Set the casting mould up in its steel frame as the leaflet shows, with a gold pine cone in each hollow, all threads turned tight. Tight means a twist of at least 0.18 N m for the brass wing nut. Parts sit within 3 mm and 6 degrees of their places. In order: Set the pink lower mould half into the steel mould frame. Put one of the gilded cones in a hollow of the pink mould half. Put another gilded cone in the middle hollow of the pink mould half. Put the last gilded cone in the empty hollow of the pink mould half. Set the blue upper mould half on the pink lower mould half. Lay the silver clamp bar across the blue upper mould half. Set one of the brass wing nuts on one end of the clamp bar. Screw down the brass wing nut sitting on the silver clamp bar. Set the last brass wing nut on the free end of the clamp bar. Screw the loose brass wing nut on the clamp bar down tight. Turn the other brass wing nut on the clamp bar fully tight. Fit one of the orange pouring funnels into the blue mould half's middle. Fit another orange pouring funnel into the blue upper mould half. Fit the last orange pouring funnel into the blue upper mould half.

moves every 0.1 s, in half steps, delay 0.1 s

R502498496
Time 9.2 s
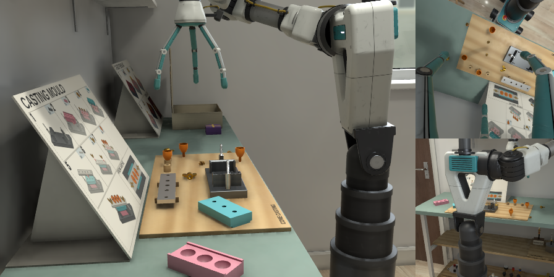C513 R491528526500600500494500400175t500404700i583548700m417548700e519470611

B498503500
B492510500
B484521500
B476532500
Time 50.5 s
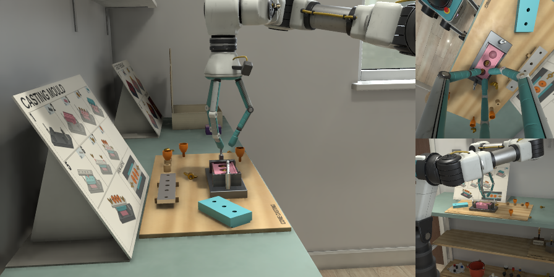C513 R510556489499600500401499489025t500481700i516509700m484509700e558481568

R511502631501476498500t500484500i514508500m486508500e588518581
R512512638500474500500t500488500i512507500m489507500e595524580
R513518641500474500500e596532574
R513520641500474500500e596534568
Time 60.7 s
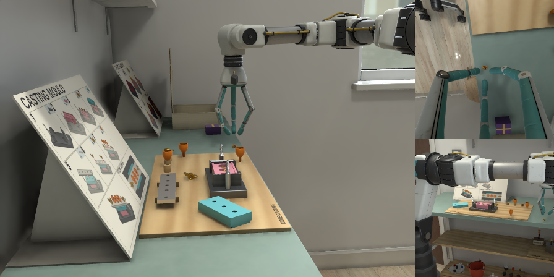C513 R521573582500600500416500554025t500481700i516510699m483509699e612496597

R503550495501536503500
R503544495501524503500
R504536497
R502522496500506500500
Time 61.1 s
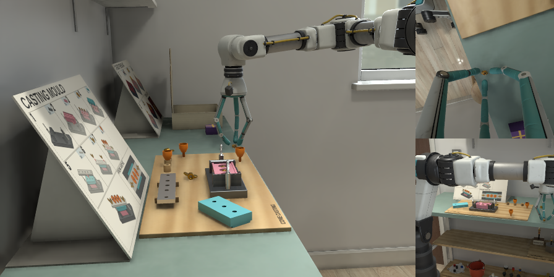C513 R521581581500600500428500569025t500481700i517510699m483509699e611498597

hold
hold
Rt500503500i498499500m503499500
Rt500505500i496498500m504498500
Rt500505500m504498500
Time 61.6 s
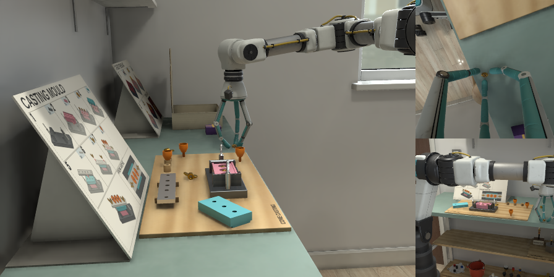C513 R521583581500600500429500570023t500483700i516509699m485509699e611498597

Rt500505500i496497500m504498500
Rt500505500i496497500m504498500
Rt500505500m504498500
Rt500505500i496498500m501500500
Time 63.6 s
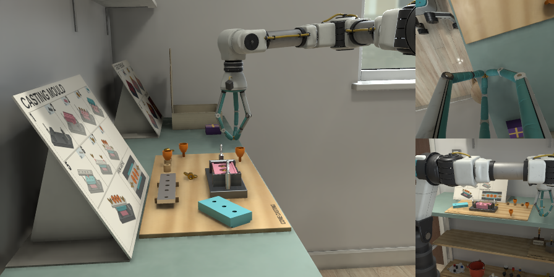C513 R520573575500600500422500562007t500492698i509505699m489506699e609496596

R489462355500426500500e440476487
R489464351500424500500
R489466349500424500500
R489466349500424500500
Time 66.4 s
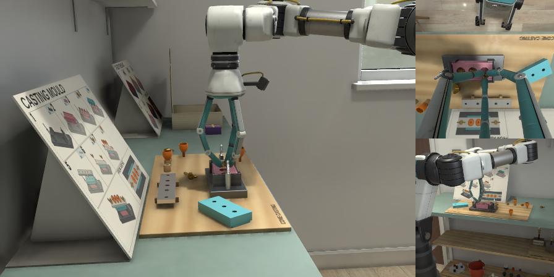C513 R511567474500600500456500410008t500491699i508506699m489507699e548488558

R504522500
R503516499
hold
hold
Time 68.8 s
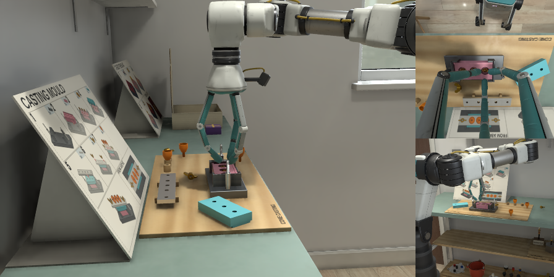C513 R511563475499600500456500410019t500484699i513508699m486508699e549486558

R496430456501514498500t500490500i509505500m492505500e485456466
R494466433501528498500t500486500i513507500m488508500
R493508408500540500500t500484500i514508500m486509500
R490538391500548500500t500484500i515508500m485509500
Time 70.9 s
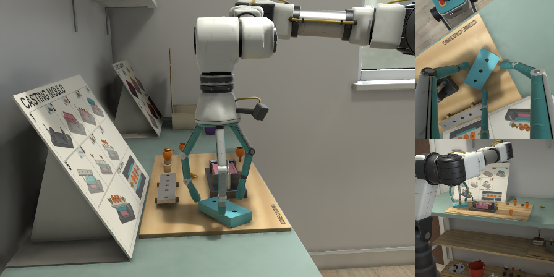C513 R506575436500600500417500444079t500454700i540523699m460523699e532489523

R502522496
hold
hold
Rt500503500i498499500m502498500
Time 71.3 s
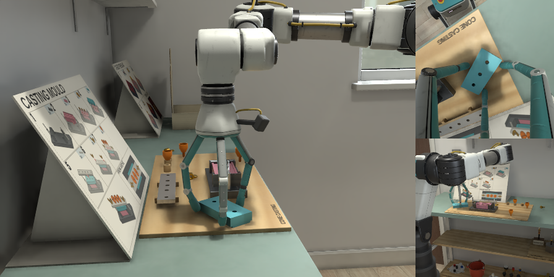C513 R506579436500600500418500443079t500454700i540523699m460523699e532492523

Rt500508500i493496500m507496500
Rt500512500i490494500m510494500
Rt500501500i490494500m510494500
Rt500501500i500499500m501499500
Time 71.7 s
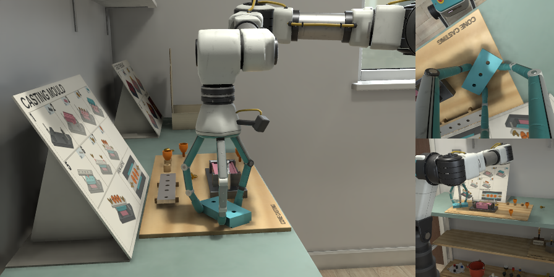C513 R506579436500600500418500443065t500460700i533520699m467520700e532492523

Rt500507499i497497499m503496499
R503498499t500513497i494495498m506494498
Ri493494498
Rt500511498i493492498m508492498
Ri494491499
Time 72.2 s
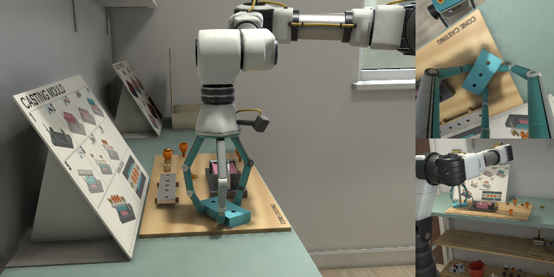C513 R506579436500600500418500443060t500462699i530519699m470519699e532492523

Rt500509499m507491498
hold
hold
R501486498
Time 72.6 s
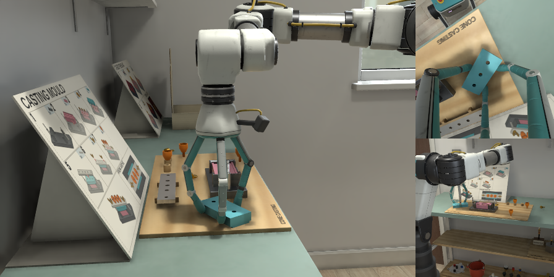C513 R506579436500600500418499443059t500461699i530518699m471518699e532492523

R501468498i495493499m505492499e502480501
R501438498e504462502
R502408501
R502386510i496492499m504492499
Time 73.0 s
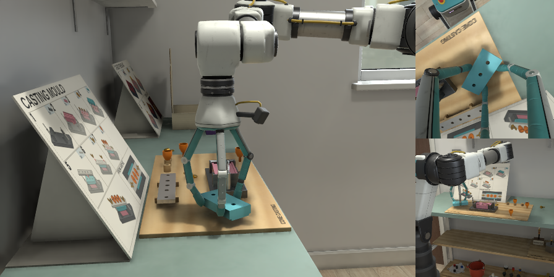C513 R506574436500600500418499443059t500461699i530518699m470518699e532489523

R503376526501504498500
R505392560501518498500
R505416593501534498500e537454586
R505444620500546500500e545470605
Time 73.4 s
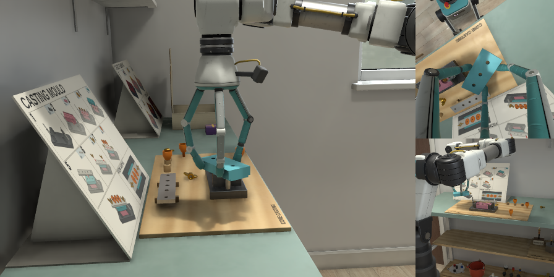C513 R506557441500600500416499446059t500461699i530518699m470517699e534480527

R506464638500550500500e556476620
R507474645500552500500
R506482647501550498500
R507502634501548498500
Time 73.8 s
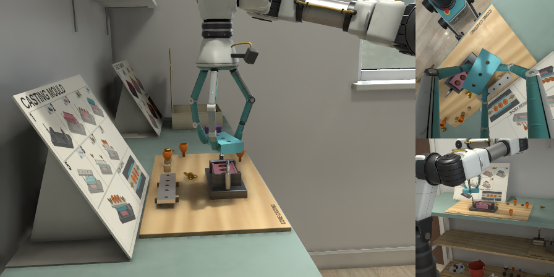C513 R506551463499600499404499471059t500461699i530518699m470517699e542476545

R505524615503542499500
R504556581503530499500
R504578548
R503578521e508536521
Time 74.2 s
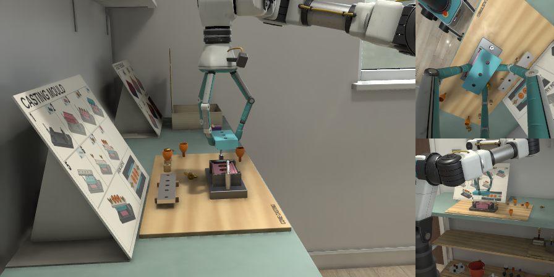C513 R507555480500600499400500492059t500461699i530518699m470517699e551478560

R503562508
R504536502
hold
hold
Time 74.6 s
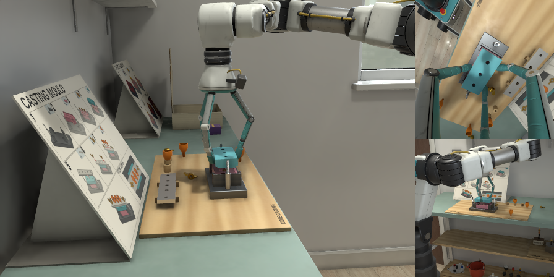C513 R507565482500600500400500493059t500461699i530518699m470517699e552483562

R501500498
hold
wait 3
R504500497499500502500
R504504495
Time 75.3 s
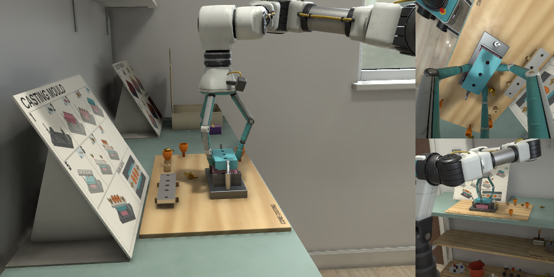C513 R507566482500600500400500493059t500461699i530518699m470517699e552484562

R504510495
R504512495
R502514496
R502512496
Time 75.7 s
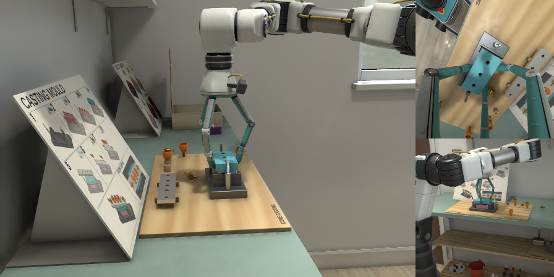C513 R507568482499600500400499493059t500461699i530518699m470517699e552484562

R501512498
R503510499
R503508499i497492498m504492498
hold
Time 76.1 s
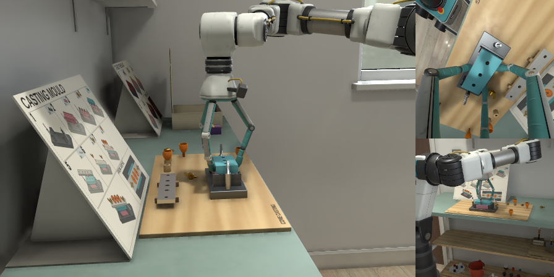C513 R507570482499600499400499493059t500461699i529517699m470517699e551486562

R502496496
Ri493495499m509495498
hold
hold
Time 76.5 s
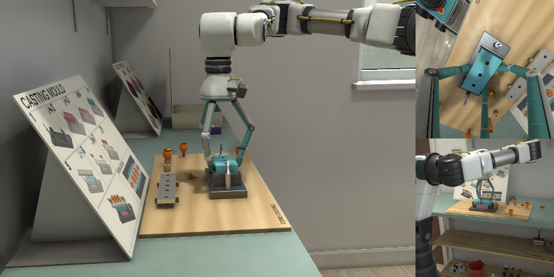C513 R507569482500600499400500493057t500461699i528518699m473518699e551486562

Rm504494499
R501498498
R503496499i495493499m503493499
R503494499
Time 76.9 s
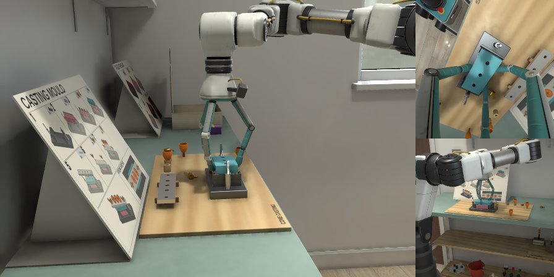C513 R507569482499600500400499493056t500461699i527518699m473518699e551486562

R503490499
R502486496
R502486496i496492499m502493499
hold
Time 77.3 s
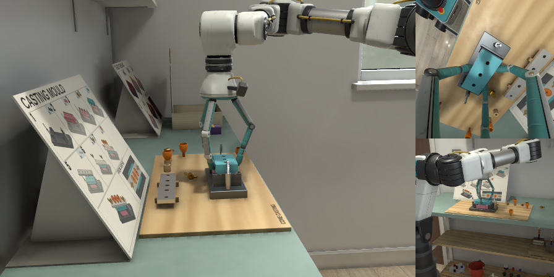C513 R507568482499600500400499493056t500461699i527518699m473517699e552485562

hold
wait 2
R500500500501498503500i497492498m502493499
R500502500
R500506500
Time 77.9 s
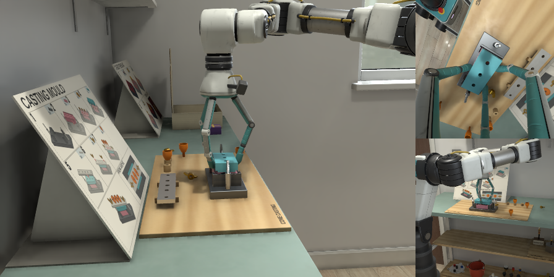C513 R507568482499600500400499493056t500461699i527518699m473517699e552485562

R502508501
R503510499
R503510499i498491499m501493499
hold
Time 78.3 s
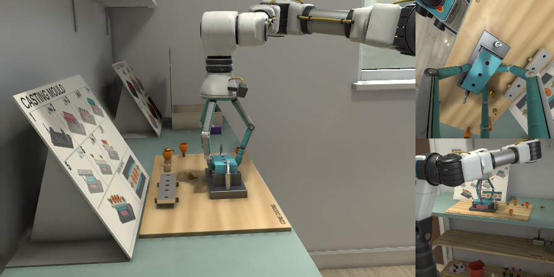C513 R507569482498600500400498492056t500461699i527518698m473517699e552486562

hold
hold
hold
R501500498t500506499i498496499m500496500
R499500497t500501500i500499500m500499500
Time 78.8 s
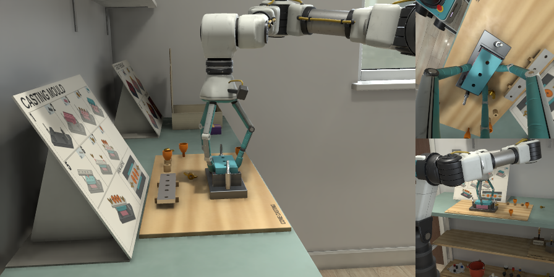C513 R507570482498600500400498492057t500460699i528517699m473517698e551486562

Rt500499500i501500500m499500500
R499500497t500499500i502501500m498501500
R499500497t500499500i503501500m497501500
Rt500498500i503501500m497501500
Rt500493500i510505500m490505500
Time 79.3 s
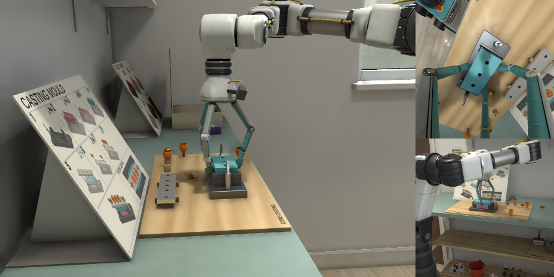C513 R507570482498600500400498492062t500457699i530519699m471518698e551486562

Rt500488500i513507501m487507501
Rt500492500
Rt500499500i506502500
Rt500503500m498501500
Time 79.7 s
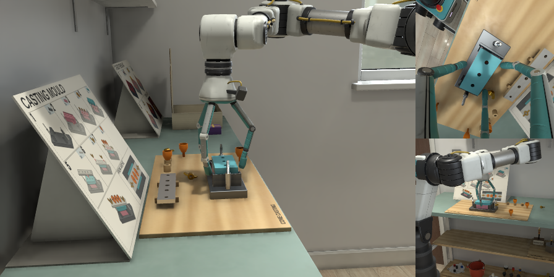C513 R506571482498600500400498492089t500446699i543525700m458525699e551486562

hold
R501496498m499500500
R501486498
R501472498
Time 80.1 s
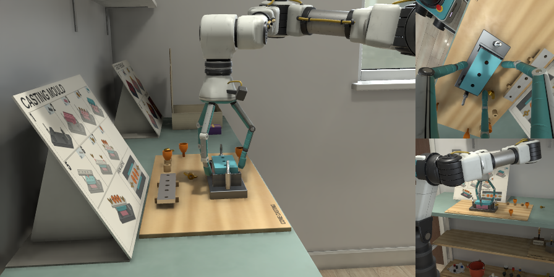C513 R506570482498600500400498492088t500449699i544525699m457525699e551486562

R494450495
R481434489
R457444479
R430468469t500503500i497499500m502498500e469486454
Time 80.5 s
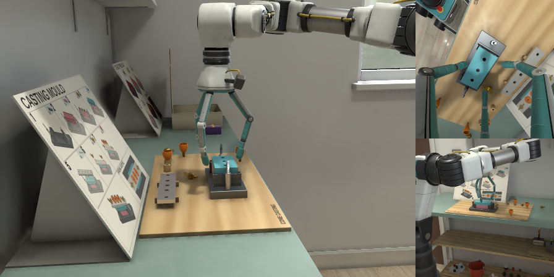C513 R504562481498600500400498492088t500449699i544525699m457525699e551483560

R407502458501500498500t500508500i493496500m507496500e451502430
R390526452t500512500i490494500m510494500e444518418
R388540452t500503500i497498500m504498500e443528414
R395540455500500500500t500507499i491495499m509495499e451528417
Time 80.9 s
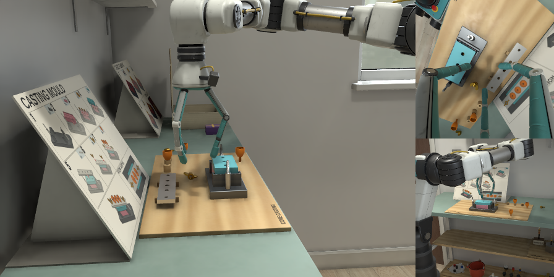C513 R488564475500600500400500492069t500459699i536520699m465520699e542484548

R418532463t500503500i497498500m503498500
R442522473t500504500i496498500m504498500
R467512485i501501501m499501501
hold
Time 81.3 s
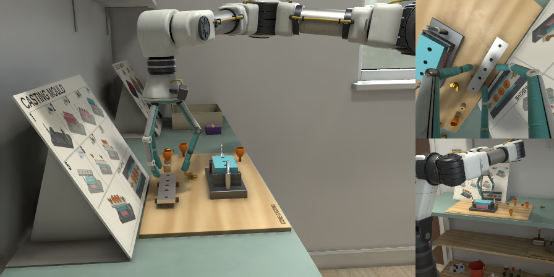C513 R477569470500600500400500492060t500463699i532518699m469518699e537487539

hold
hold
R503498499500502500500
hold
hold
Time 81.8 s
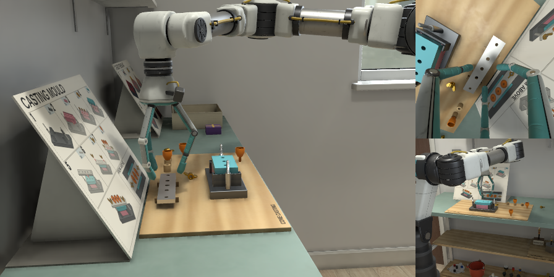C513 R476569470500600500400500493062t500463699i533519700m468519700e537487539

R501508498
R501518498
R501532498
R501542498
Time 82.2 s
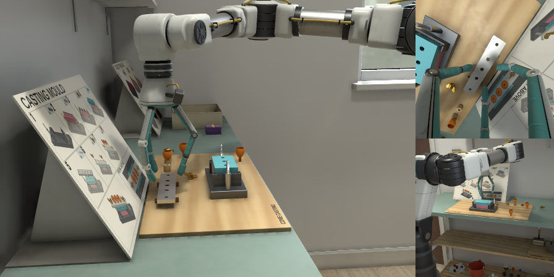C513 R476571470500600500400500493062t500463699i533519700m468519700e537488539

R501540498
R501532498
R502518496
R502508496
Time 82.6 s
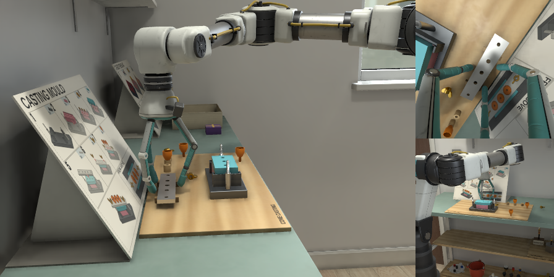C513 R476577470500600500400500493062t500463699i533519700m468519700e537492538

hold
Rt500502501i497498500m503498500
Rt500508501i492495500m508495500
Rt500512500i489494500m511493500
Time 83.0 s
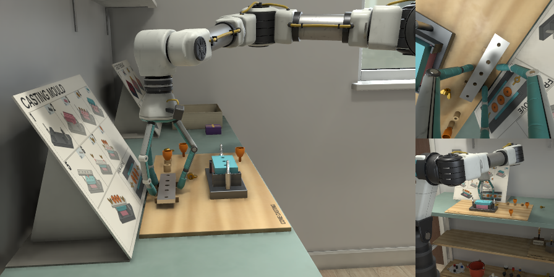C513 R476578470500600500400500493058t500464700i531518700m470518700e537492538

Rt500513500i489494500m511493500
Rt500503499i498498499m502498499
Rt500507497i496495497m505494497
Rt500510496i493492496m508492496
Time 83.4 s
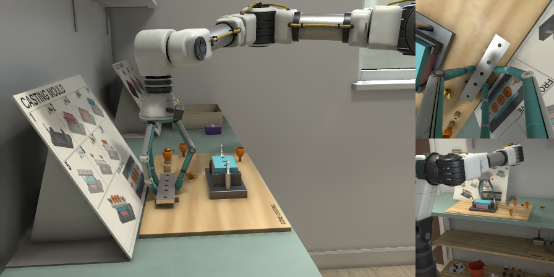C513 R476578470500600500400500493044t500470700i523515699m477515700e537492538

hold
Rt500509498i495493499m506493498
Ri496493499
Rm504492498
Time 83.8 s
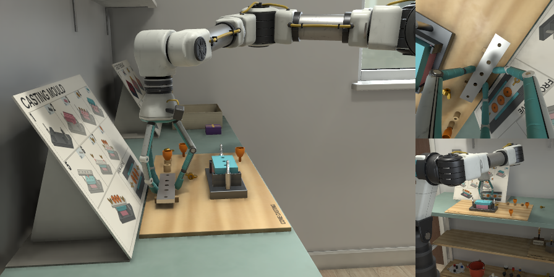C513 R476578470500600500400500493041t500470699i521514699m479514699e537492538

hold
hold
R503486499
R503474499t500510498i497492498m503492498
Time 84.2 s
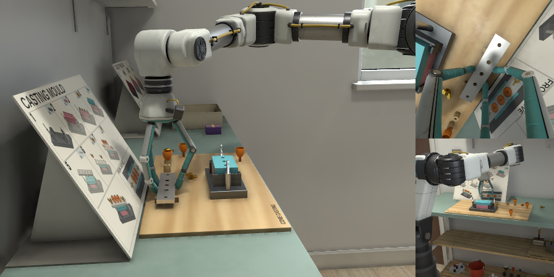C513 R476578470500600500400500493041t500470699i521514699m479514699e537492538

R508450502
R518430504e509462513
R541418513
R567420523i498493499
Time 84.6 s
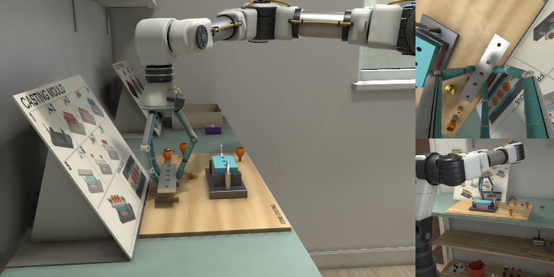C513 R478569471500600500400500493041t500469699i522513699m479513699e538487541

R593434533
R611450541
R617462542i498492499m502492499e556476584
R615470543
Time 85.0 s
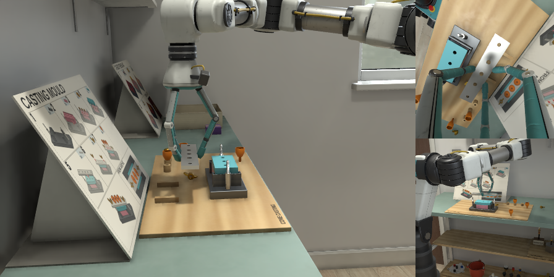C513 R491561476499600500400499493042t500469699i522513699m479513699e543483549

R598476535
R578482528
R550494515
R530504507
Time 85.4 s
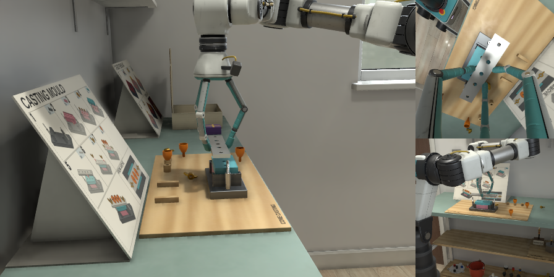C513 R505558481499600500400499493042t500469699i522513699m478513699e551480560

R513508502
hold
hold
hold
